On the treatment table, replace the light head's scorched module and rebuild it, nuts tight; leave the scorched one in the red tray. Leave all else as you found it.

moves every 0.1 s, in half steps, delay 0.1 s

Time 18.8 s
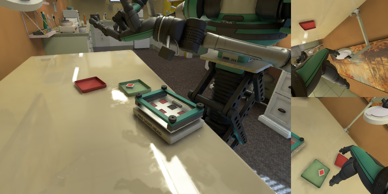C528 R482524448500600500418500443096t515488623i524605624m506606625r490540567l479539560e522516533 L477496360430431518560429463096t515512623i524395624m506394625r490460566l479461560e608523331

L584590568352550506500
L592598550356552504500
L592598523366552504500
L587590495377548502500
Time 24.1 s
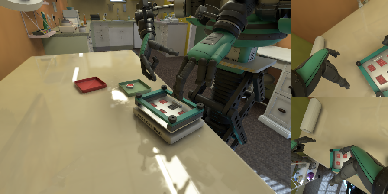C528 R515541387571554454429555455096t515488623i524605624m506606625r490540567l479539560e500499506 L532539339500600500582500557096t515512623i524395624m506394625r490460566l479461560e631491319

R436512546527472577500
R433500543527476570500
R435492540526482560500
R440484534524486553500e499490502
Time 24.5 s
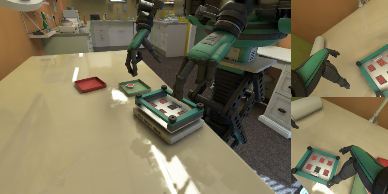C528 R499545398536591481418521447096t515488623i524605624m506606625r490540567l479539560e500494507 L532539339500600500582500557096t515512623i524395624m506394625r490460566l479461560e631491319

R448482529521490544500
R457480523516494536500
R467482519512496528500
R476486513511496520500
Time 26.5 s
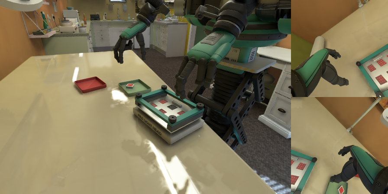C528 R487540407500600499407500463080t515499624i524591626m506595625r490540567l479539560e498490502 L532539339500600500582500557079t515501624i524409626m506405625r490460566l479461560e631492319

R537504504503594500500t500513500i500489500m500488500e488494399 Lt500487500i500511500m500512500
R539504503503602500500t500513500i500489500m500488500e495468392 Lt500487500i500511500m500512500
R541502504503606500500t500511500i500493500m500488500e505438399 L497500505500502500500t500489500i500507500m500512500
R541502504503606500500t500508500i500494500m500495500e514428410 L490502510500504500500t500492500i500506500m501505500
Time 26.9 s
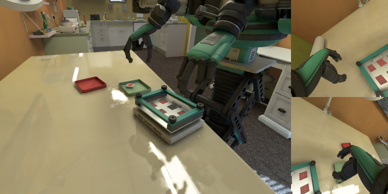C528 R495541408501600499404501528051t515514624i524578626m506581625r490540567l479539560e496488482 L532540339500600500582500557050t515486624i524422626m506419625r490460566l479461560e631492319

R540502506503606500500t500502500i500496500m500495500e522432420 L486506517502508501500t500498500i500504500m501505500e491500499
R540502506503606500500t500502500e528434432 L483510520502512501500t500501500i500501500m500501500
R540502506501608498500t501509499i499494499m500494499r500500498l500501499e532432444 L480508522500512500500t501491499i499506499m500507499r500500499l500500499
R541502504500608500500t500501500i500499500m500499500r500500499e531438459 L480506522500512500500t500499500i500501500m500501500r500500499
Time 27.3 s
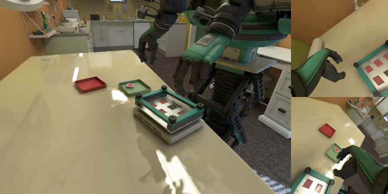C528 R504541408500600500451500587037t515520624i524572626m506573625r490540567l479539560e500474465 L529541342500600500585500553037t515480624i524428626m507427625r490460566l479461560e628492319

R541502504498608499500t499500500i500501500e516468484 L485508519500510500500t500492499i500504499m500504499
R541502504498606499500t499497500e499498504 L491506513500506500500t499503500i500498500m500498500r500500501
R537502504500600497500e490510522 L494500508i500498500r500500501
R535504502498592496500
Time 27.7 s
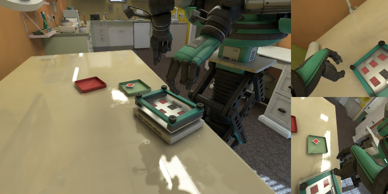C528 R513542409499600500527500596034t515523624i524571625m506571625r490540566l479539559e503466461 L526542346500600500588500547028t515474624i524431625m506430625r490460566l478461559e624492320

R530500502497576498500
R523500502498558499500
R516500501498540499500
R510500500500526497500 L501500498
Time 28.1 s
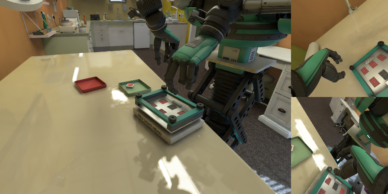C528 R519542410499600500574501567034t515522624i524571625m506572625r490540566l479539559e501468468 L525542347500600500589500547034t515478624i524429625m506428625r490460566l478461559e624492320

hold
hold
hold
hold
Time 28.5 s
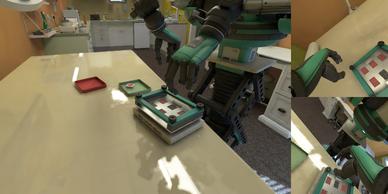C528 R520543410500600500582500558034t515522624i524571625m506572625r490540566l479539559e500468470 L525542346500600500589500547034t515478624i524429625m506428625r490460566l478461559e624492320

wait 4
L502498501
hold
hold
L500500500
B500501500
B503506500
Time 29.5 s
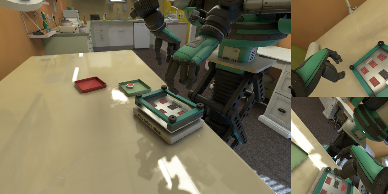C528 R520543410501600500581500558034t515522624i524571625m506572625r490540566l479539559e500468470 L526542346500600500589500547034t515478624i524429625m506428625r490460566l478461559e624492320

B508512500
B509513500
hold
R500500500
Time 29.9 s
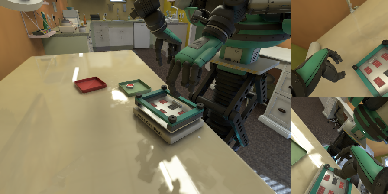C528 R520543404501600500581500558034t515522624i524571625m506572625r490540566l479539559e501468465 L526542341500600500589500547034t515478624i524429625m506428625r490460566l478461559e624492315

hold
hold
hold
hold
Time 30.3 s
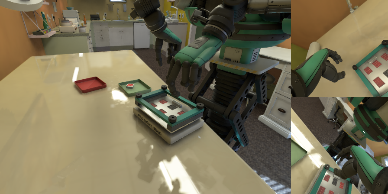C528 R520542406501600499581500558034t515522624i524571625m506572625r490540566l479539559e501468465 L526542343500600500589500546034t515478624i524429625m506428625r490460566l478461559e624492315

hold
hold
hold
hold
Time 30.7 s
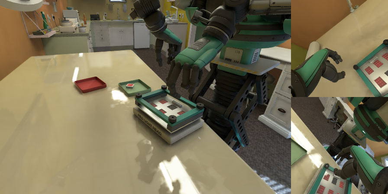C528 R520543405501600500581500558034t515522624i524571625m506572625r490540566l479539559e501468465 L526542341500600500589500547034t515478624i524429625m506428625r490460566l478461559e624492315

R502502501500506500500 L499502502
R501506498500516500500 L500506500
R500510500500530500500 L499510502
R500516503500546500500 L498514506
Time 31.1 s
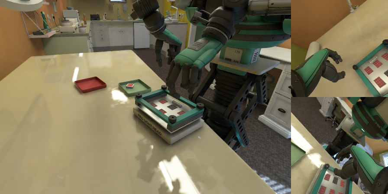C528 R520544405500600500586500551034t515522624i524571625m506572625r490540566l479539559e500468466 L526543342500600500589500547034t515478624i524429625m506428625r490460566l478461559e624492315

R499522504500562500500 L495520511
R500528503500576500500 L495526511
R500530503500588500500 L493530510500502500500
R502534504500596500500e498518587 L492532511
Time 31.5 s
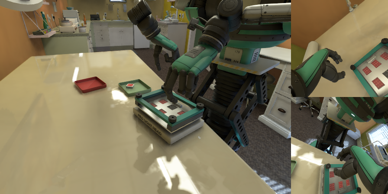C528 R520549405500600500600500504034t515522624i524571625m506572625r490540566l479539559e499470475 L525548343500600500589500546034t515478624i524429625m506428625r490460566l478461559e622494315

R502534504497600500500e503526597 L494532513
R502534504497598500500e507532591 L495532511
R502532504497592500500e511538578 L495530511
R503530502499584502500e512536567 L495528511
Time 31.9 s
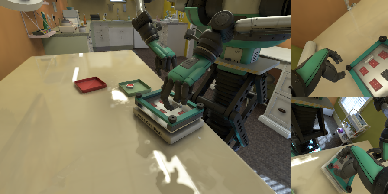C528 R520557406500600501577500437034t515522624i524572625m506572625r490540566l479539559e499475494 L523555346500600500589500546034t515478624i524429625m506428625r490460566l478461559e620497316

R502524501500570500500e511524544 L494524508
R503518500498554499500e507516532 L497518505
R503510500497538500500e506512519 L498512503
R502506501500522500500e502508511 L499506502
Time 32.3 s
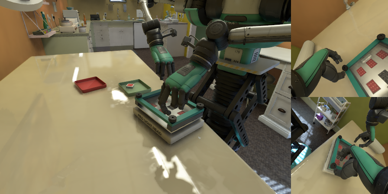C528 R521562406500600500540500408034t515522624i524572625m506572625r490540566l479539559e501481504 L522560347500600500589500546034t515478624i524429625m506428625r490460566l478461559e617499316

R499504502500510500500
L500500500
hold
hold
hold
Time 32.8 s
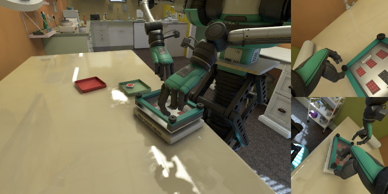C528 R521562407500600500533500406034t515522624i524572625m506572625r490540566l479539559e502482506 L522561347500600500589500546034t515478624i524429625m506428625r490460566l478461559e617500316

R500502500 L500502500
R500506500e500512503 L498508499
R499514502e499518504 L500514497
R497518500e499520502 L500518497
R497520500e498512496 L498520496
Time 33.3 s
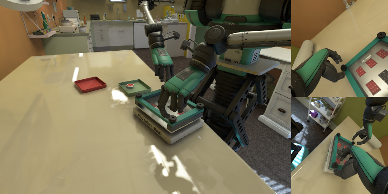C528 R520564407500600500533500406034t515522624i524572625m506572625r490540566l479539559e502484506 L522563347500600500589500546034t515478624i524429625m506428625r490460566l478461559e617501316

R499520502e498506496 L500520497
R500518500e498510496 L501520498
R500514500e500516497 L500514500
R500510500e500516503 L500510500
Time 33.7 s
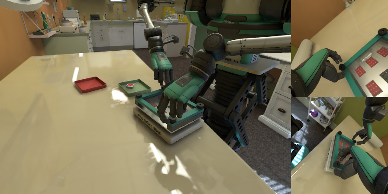C528 R520569407500600500533500406034t515522624i524572625m506572625r490540566l479539559e501486505 L521567346500600500589500546034t515478624i524429625m506428625r490460566l478461559e617502317

Re500508503 L500504500
R500502500
hold
hold
hold
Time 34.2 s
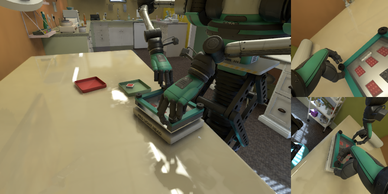C528 R520570407500600500533500406034t515522624i524571625m506572625r490540566l479539559e501489505 L521568346500600500589500546034t515478624i524429625m506428625r490460566l478461559e617503317

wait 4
R499500502500498500500t500504500i500495500m500495500 Lt500495500i500505500m500505500
R499500502500496500500 L500500500500496500500t500491500i500510500m500510500
R500500500500494500500t500504500i500495500m500495500 L500500500500494500500t501494499i500502499m500502499r500500499
R500500500500490500500t500504500i500495500m500495500 L500500500500490500500t502485496i499506498m500506498r500500497l501499498
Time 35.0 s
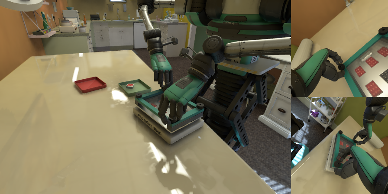C528 R520570407500600500535500406027t515526624i524567625m506567625r490540566l479539559e501489506 L521568346500600500588500547023t514473624i524435625m506435625r490460566l478461559e616503317

R500498500500484500500i500495500m500495500 L500500500500484500500t503477492i499508497m499508496l501499497
R498500499500476500500t500499500i500498500m500499500 L497500500500476500500t503477492i499510498m499510497r500500497
R498500499500460500500t501506499i499498499m500498499 L496498499499460502500t503478493i499509498r500500497l501500498
R498500499500448500500t501514496i499494498m500495497r500500497l500500497 L496498499499448502500i499510497r500500497l500500498
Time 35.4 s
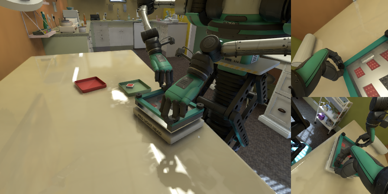C528 R520570407500600500548500413022t515527624i524564626m506563625r490540566l479539559e501489504 L522569347500600500580500560016t513469623i524437624m506439623r490460563l479460556e614504318

R498500499500456500500 L495498497500454500500t505478492r500500497l500500498
R498500499500468500500t501514496i499492498m500495498r500500497 L495498497500468500500r500500497l500500498
R500500500500484500500i499492497r500500497l501501498 L497498498500482500500t507477492i498508498l500499498
Rt500514496i499490497m500494498l501501498 Lr500499497l500499498
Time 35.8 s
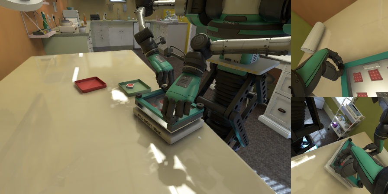C528 R520570407500600500572500430017t516530623i523563625m506561624r490540562l479540556e499491499 L522568347500600500560500580015t512469623i524438624m506439623r490460559l479460554e608506320

Rt500515496i499490497r500500497l501501498
R500500500500500500500r500500497l500500498 L495500497
Rl500500498 Li499509497r500499499l500499499
hold
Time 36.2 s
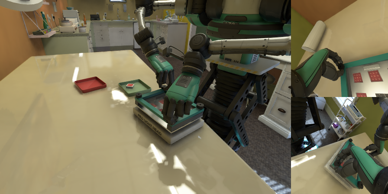C528 R520570407500600500572500430016t515530624i524563625m506560624r490540559l479540554e499492499 L522568347500600500559500581016t513469623i523438625m506439623r490459557l478459552e607506321

Rt501516495r500501498l500501498
R498500499500498500500 L495500497499498502500t507477492r499499499
R498500499500496500500 L495500497499496502500
R498500499500492500500r499501499 L495500497500494500500
R500500500500488500500 L495500497500488500500
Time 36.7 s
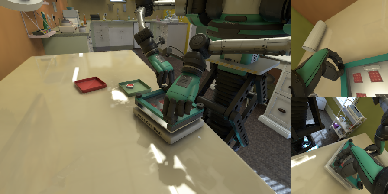C528 R520570407500600500573500431016t515530624i524563625m506560624r491541557l479541551e499492499 L522568347500600500558500582016t513469624i523438624m506439623r490458556l478458551e607507321

R499500502500478500500 L495500497500478500500
R497500500500468500500r500502499 L495500497500466500500
R498500499500462500500 L493500495500460500500
R497500500500462500500 L493500495497462500500
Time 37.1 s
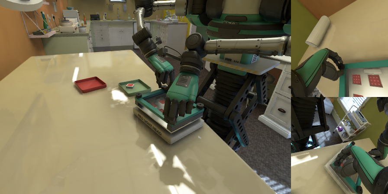C528 R520570407500600499583500444016t515531624i524563625m506560624r490542556l478541551e498493496 L522568347500600501545499590016t514469624i524438624m506439623r490458556l478458551e603508322

R497500500502476501500t500515495 L493500495497476500500
Rt501516495i498489497m500493498 L493500495500490500500
Rt501519494i498488496m500492497
Rt502521493i498487496m499491497
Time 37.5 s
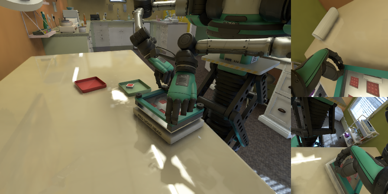C528 R520570407500600500592500460016t515531624i524563625m506561624r490543556l478541551e497493491 L522568347501600500528500596016t514470624i523438624m506439623r490458556l478458551e599509325

Rt502522492i498486495m499491496
hold
Rt502520493 L493500495499496502500t507476491i498509497m500504499r500499500
L493500495499482502500e485494507
L495500494500462500500e465480515
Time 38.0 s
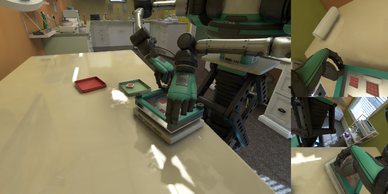C528 R520569407500600500591500459016t515531624i524563625m506560624r490543556l478541551e497493491 L522568347500600500525500597016t514469624i523438624m506439623r490458556l478458551e599509325

Rt502519494i498488496m500492497 L495502494500434500500e442464528
Rt502518494 L496504492498408499500e425454540
Rm500493497 L496504492498396499500e424450549
R497500500500496500500t502517494 L495504489500392497500e434454552
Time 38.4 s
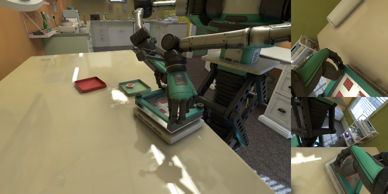C528 R520570407500600500591500459016t515531624i523563625m506561625r490543556l478541551e497493491 L522568348500600500473500596016t514469624i522438624m506440623r490457556l478458551e588503330

R497500500500482500500t502516495 L496504488498394499500e447470548
R497500500500460500500 L498502489498398499500t514474491i499511497m500508498e461488541
R497500500502430501500t502518494m500492496 L498502489498406499500t519474491m500509497e473502532
R496502499502404501500 L497502490497414500500t522475491
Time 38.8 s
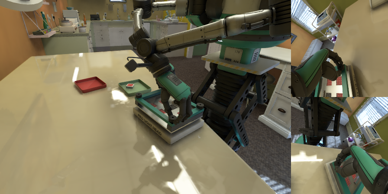C528 R520569407500600499598500479016t514531624i523563625m506561625r490543556l478541551e497494488 L522568348500600501415500553013t506468623i523440624m506439624r490457556l478458551e577496340

R496502499502390501500 L498502489497420500500t517481495i499508498m500505498r500499499l500500499
R494500501502386501500t503519493i499486495m500490496e506492404 L498504486497424500500t515483496m500504499
R493500500502386501500t504521492 L499504484497424500500t512485496i498508497m500502499
R493502500503386502500i498486495m499489495 L500504486497424500500t510488497i499507498m500502499
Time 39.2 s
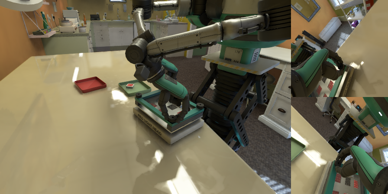C528 R521569407501600499583500556016t513531623i524563625m506561624r490543556l478541551e496494469 L521568348500600500400500498015t512469624i523438625m506439625r490457556l478458551e574500344

R494500501503386502500 L500504486500424500500t508491498i499505499m500501500
R494500501500386503500t506522493 L502504487500426500500
R494500501500386503500e513474460 L502504487497426500500t508488497i499507498m500503499
R493500500500386503500 L502506490497424500500i499507498
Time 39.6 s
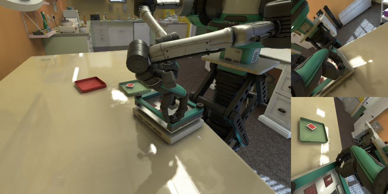C528 R521569407501600499514501599016t513531624i523562625m505560624r490543556l478541551e499492456 L521568348500600501415500447017t513469624i523437626m506437625r490456555l478458550e577502342

R494502498502388501500t506522492i498488496m501492497 L501506491500424500500t507489497i499506498
R494502498502388501500 L501506491500424500500t507489497
R494500498500386503500t505520493i499490497m501494498 L503506492500424500500t507488497i499507498
R494502498500386503500e500454514 L503504492499424502500t506485496i499510497m500506498
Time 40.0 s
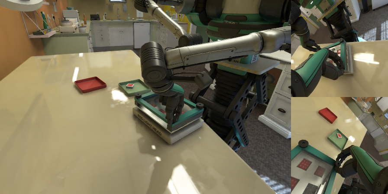C528 R520569407501600500436501577016t514530624i523562625m506560624r490543556l478541551e501486452 L521568347500600500455500411017t514469624i523436625m505437625r490456555l478458550e585504334

R494502498500386503500 L502504494499418502500t506482494i499511496m500507497
R497502498500386500500t505520494i499491497 L503504495500410500500
R497502498500386500500 L503504495502402501500t506483495i498510497
R500502497500388500500 L502504497500396503500t506483494i498512496
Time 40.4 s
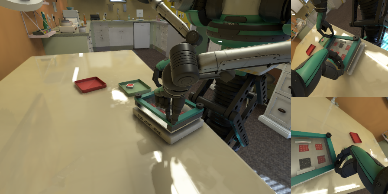C528 R520569407500600500400500504016t515529624i524561625m506559624r490543556l478541551e500476459 L521568347500600500516499401016t515468624i524436625m505438625r490456555l478458550e600505323

R502502497498390499500t504519494i498492497m499496498e488494608 L504504498499396502500t505481493i498513496m500508497
R503500495498394499500t503518494e486534639 L503502500502400501500t504480493i498514496
R502500497498414499500t504518494i498491497e494550630 L500502500502420501500i497513496
R502500497497440500500t504522493i498488496m500493497e503542590 L498500499500444503500t506481494
